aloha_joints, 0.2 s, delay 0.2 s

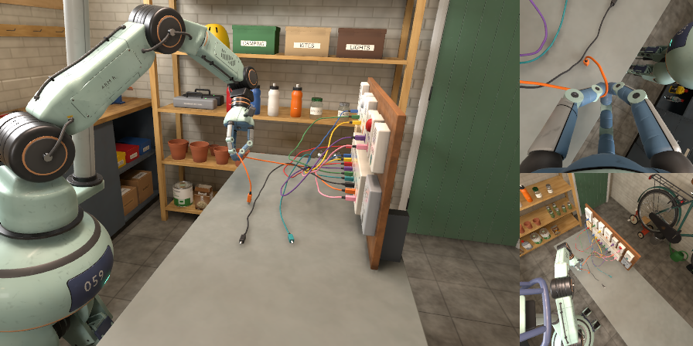R joints -63 43 73 157 -89 63, 287 410 139, 7 -53 -84, -99 -13 0, 0, tips 0 -6 147, 5 3 148, -6 3 147. Torso joints 291. Base. Camera 563 -560 477, -19 91 -36, 98 21 3
[-1.098, 0.753, 1.280, 2.739, -1.556, 1.099, 0.00, 0.000, -0.006, 0.147, 0.005, 0.003, 0.148, -0.006, 0.003, 0.147, 0.291, 0.000, 0.000, 0.000]

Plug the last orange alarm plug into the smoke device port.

[-1.113, 0.813, 1.211, 2.740, -1.539, 1.068, 0.00, 0.000, 0.004, 0.142, -0.008, -0.004, 0.139, 0.007, -0.004, 0.139, 0.291, 0.000, 0.000, 0.000]
